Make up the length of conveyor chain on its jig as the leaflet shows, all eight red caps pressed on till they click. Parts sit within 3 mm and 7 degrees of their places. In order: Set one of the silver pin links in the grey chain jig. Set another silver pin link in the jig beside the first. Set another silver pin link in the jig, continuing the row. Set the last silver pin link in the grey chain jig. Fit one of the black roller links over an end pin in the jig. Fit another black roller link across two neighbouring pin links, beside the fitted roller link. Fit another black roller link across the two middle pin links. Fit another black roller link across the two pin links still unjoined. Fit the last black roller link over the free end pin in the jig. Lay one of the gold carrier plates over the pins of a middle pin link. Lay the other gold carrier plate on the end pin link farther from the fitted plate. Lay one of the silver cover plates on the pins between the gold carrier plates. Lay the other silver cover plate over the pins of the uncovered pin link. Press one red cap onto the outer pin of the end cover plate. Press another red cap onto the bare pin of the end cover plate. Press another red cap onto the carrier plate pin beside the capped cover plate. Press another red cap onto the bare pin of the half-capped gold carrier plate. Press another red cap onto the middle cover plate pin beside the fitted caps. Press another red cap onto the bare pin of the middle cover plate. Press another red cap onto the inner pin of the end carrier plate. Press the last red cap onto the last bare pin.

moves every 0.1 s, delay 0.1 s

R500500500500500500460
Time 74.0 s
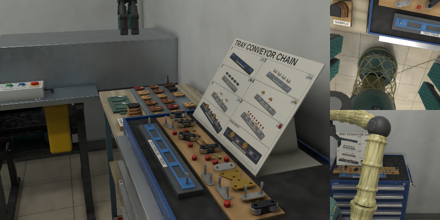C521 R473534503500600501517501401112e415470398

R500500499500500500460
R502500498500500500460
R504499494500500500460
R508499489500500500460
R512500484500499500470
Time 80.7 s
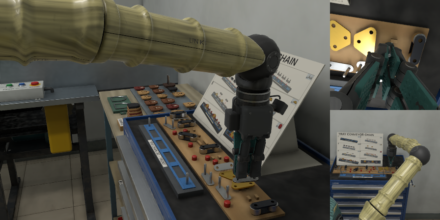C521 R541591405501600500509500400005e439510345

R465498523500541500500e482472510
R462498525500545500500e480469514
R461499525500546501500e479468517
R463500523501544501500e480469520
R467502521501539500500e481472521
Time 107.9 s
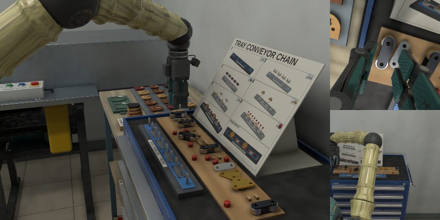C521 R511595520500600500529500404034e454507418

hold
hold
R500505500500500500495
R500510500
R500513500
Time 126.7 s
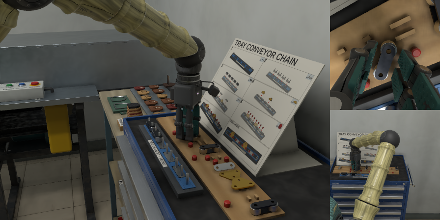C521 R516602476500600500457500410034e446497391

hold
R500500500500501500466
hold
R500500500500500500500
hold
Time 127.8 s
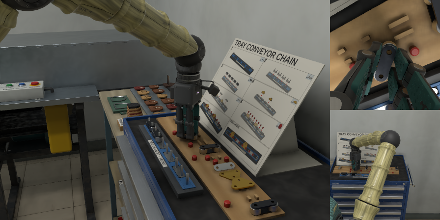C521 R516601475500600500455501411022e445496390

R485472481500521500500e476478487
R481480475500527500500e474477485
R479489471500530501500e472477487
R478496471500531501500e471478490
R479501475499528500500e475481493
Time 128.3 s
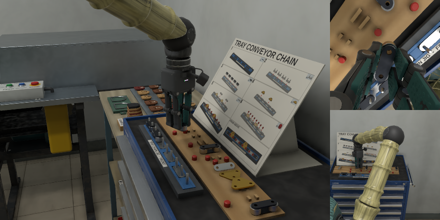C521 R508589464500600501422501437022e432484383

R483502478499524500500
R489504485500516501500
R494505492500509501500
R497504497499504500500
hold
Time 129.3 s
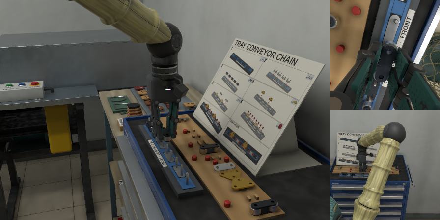C521 R500591454500600501404500471022e422477381

R499504501
R500505500
R500505500
R500504501
R500504500
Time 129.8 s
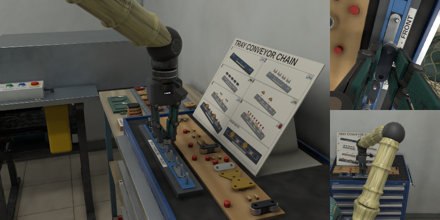C521 R500594454500600501404500472022e423477382

R500504500
R500504500
R500504500
R499504500
R499505500e503503498
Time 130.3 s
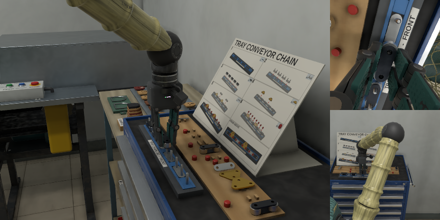C521 R500596454500600501404500472022e424478382

R500505501
R500504501
R499504501
R499504500
R500505500
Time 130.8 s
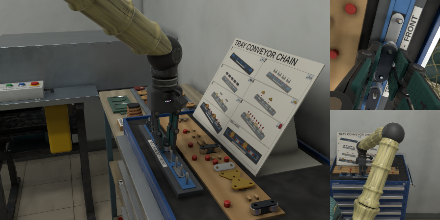C521 R500599454500600501404500472022e426479383

R500504500
R500502500
hold
hold
R500501501
R499502501
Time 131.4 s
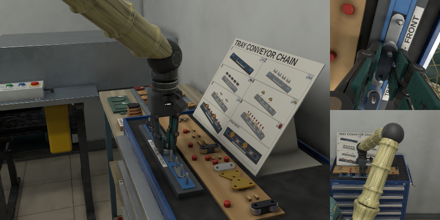C521 R500601454500600501404500472022e426479383

R500499500
hold
R500500500
hold
hold
hold
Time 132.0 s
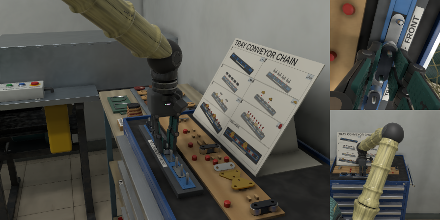C521 R500601454500600501404500472022e426479383

R500500501500500500512
hold
hold
hold
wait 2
R499494500
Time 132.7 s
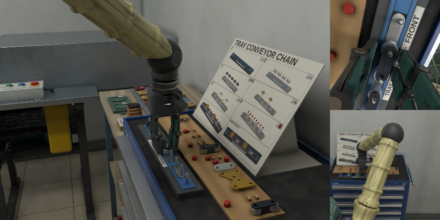C521 R500601454500600501404500472034e426479383

R499487500
R499481500
R500478500
R503484500500497500500e497499493
R505492501500492500500e504505491
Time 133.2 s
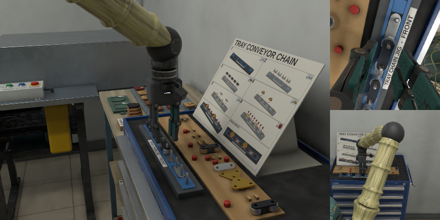C521 R500592454500600501404500472034e423477382

R511498501500484500500e511511490
R516499502500476500500e517516489
R523500502500467500500e523522486
R527500502500459500500e527528485
R531501502500454500500e529532486
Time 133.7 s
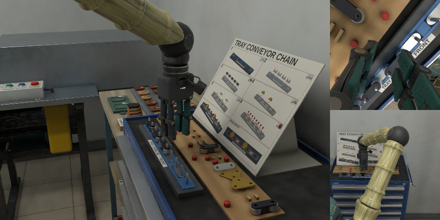C521 R508591455500600501426500433034e430484376

R532501503500452500500e529532489
R532500503500452500500e527531492
R529500503500456499500e522528495
R524503502500463499500
R518505501500471500500
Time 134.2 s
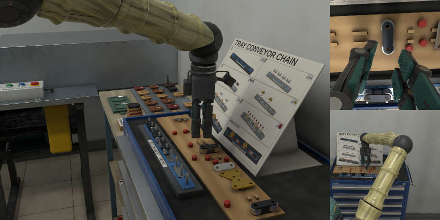C521 R525591456500600500502500400034e445501371

R512507502501481500500
R507508501500489499500
R503506500500495499500
hold
R499499501
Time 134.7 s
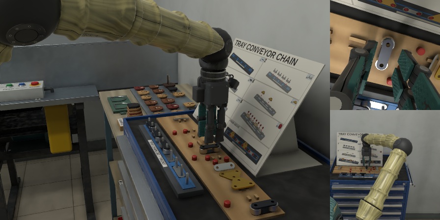C521 R530595456500600501528500404034e450507372

R499499501500500500500
hold
R500504500
R500508500
R500512500e504506498
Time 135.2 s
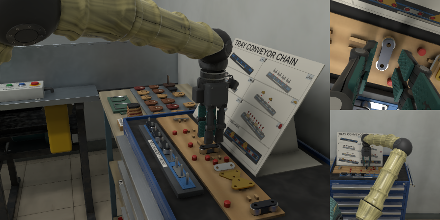C521 R530596456500600501528501404034e450507372

R500514501e505507498
R500514500
R500512500
R499508500
R499504500
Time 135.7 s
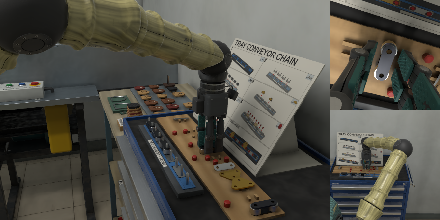C521 R530603456500600501528501404034e452510372

R500501500
hold
R500500501500500500466
hold
hold
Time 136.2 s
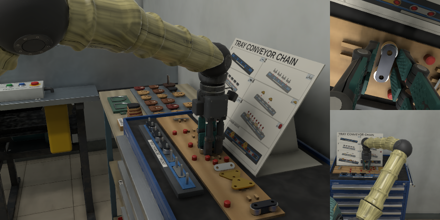C521 R530604456500600501528501404022e452511372

hold
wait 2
R498494499500503499500
R496487497500507499500
R491477494500513500500
R487471490500520501500e484482493
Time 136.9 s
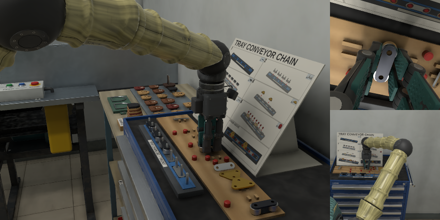C521 R529601456501600501523501403022e451508371

R484472487500529500500e479478491
R480480483499536500500e476475492
R477489481500542501500e474474493
R475496481500544501500e473474495
R475499480500545500500e472474497
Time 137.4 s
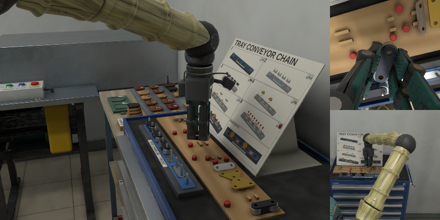C521 R520590448501600501466501406022e439496366

R476499480499544500500e472474500
R478499482499539501500e475477502
R482500486500533501500e479481503
R487501490500524500500e484486503
R490503493499517500500e489491503
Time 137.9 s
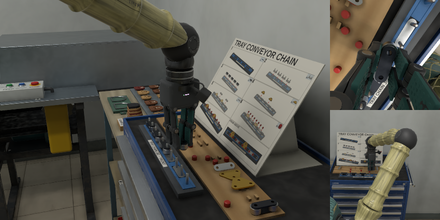C521 R508590438500600501411501455022e425483366

R495504496500510500500e496496503
R498505498e500499502
Re501500501
R500501501500500500500
R500499501
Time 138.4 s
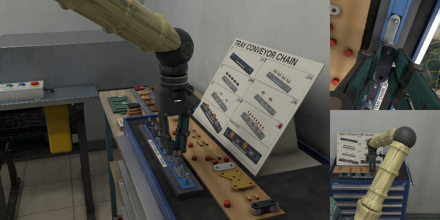C521 R505592435500600501404501471022e422481367

hold
hold
R499502501499499500500
R499504501
R500504501500499499500
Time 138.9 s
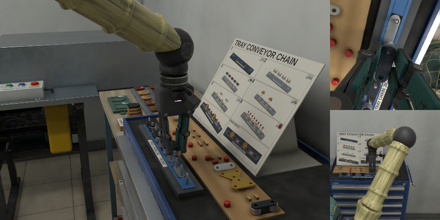C521 R505593435500600500404500471022e422481368

R500504500
R499505500500500500500
R500505501
R500505501
R500504500e503503498
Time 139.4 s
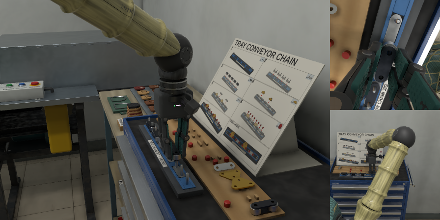C521 R505595436501600500405501470022e423481368

R499504500
R500505500
R500505500
R500504501
R500504500
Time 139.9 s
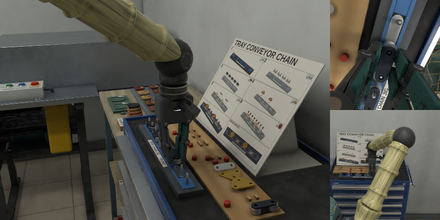C521 R505598435501600500405501470022e424482368

R499504500
R499504500
R500504500
R500503500
hold
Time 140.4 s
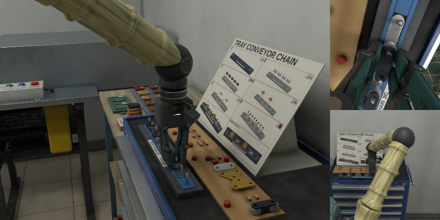C521 R505601435501600500405501470022e425483369

hold
R500500500
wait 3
R500500500500500500512
hold
hold
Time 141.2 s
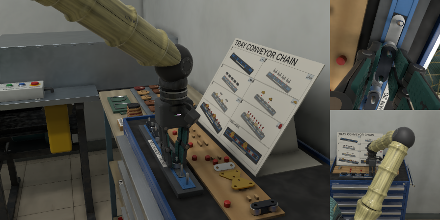C521 R505601435501600500405501470025e425483369

hold
hold
hold
R499495501
R499488501
R500476500500499500500
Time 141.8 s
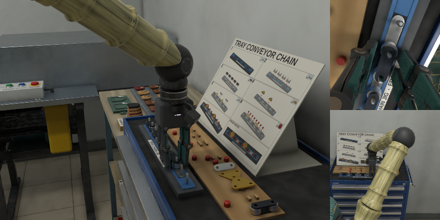C521 R505600435501600500405501470034e425482369

R502466498499498500500e488494493
R507459494500493500500e490497487
R513458488500487500500e493502482
R521465479500479500500e501511477
R528476472500471501500e509520474
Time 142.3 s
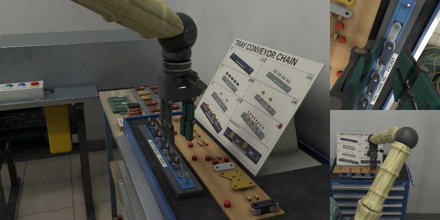C521 R508582432501600500408501460034e420480363

R536488465500464501500e517528471
R541497460500459500500e522533471
R543504458500457500500e523536474
R542508459499458500500e523536479
R540517461499459499500
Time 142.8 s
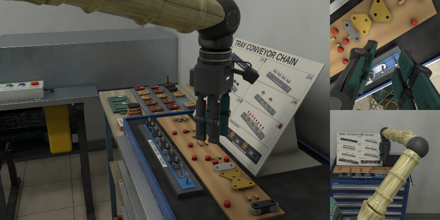C521 R527575413500600501454501411034e429496348

R538528462500460499500
R532536467500466500500
R526538474499474500500e518531492
R518529484499482499500
R510519491500489499500
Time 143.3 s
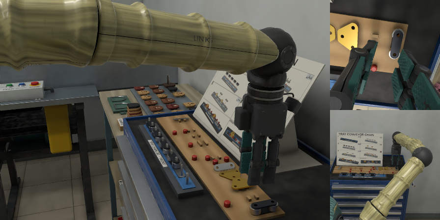C521 R546590394500600501518501402034e440514342

R504509497500494499500
hold
hold
hold
R500503500
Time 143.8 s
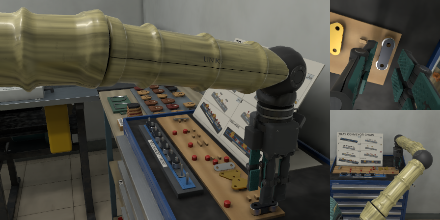C521 R549595392500600501529500404034e442518341

R500508500
R500513501
R499514501
R499513500
R500511500
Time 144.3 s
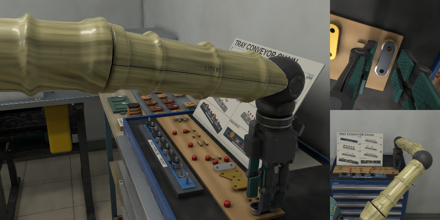C521 R549600392500600500529500404034e443519341

R500508500
R500504500
R499501500
R499500501500500500466
hold
